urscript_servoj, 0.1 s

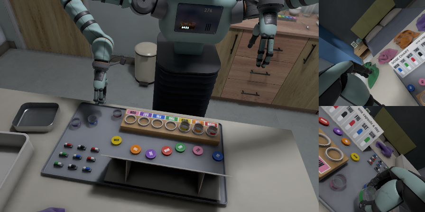R joints 36 106 -61 137 44 -52 102, 372 -377 90, 0 0 -100, 99 -15 0, 28, tips 13 20 104, 18 59 105, 3 61 105. L joints 122 65 -80 113 118 -99 107, 473 107 391, 0 0 -100, -100 0 0, 81, tips 13 10 103, 18 -89 104, 3 -90 105. Torso joints 246. Base. Camera 1042 -196 721, -71 5 -70, 0 100 7
servoj([0.6223, 1.8494, -1.0573, 2.3867, 0.7727, -0.9110, 1.7806]) # right
rq_move(168) # right
set_thumb([0.013, 0.020, 0.104]) # right
set_index([0.018, 0.059, 0.105]) # right
set_middle([0.003, 0.061, 0.105]) # right
servoj([2.1293, 1.1271, -1.3936, 1.9656, 2.0545, -1.7348, 1.8624]) # left
rq_move(0) # left
set_thumb([0.013, 0.010, 0.103]) # left
set_index([0.018, -0.089, 0.104]) # left
set_middle([0.003, -0.090, 0.105]) # left
set_torso([0.246])
set_base([0.000, 0.000, 0.0000])

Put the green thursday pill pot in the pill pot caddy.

servoj([0.7659, 1.6783, -1.0994, 2.4175, 0.8857, -1.1756, 1.8590]) # right
rq_move(215) # right
set_thumb([0.015, 0.035, 0.100]) # right
set_index([0.017, 0.049, 0.103]) # right
set_middle([0.003, 0.057, 0.104]) # right
servoj([2.1251, 1.1271, -1.3940, 1.9670, 2.0505, -1.7318, 1.8620]) # left
set_torso([0.247])
set_base([0.000, 0.000, -0.0001])
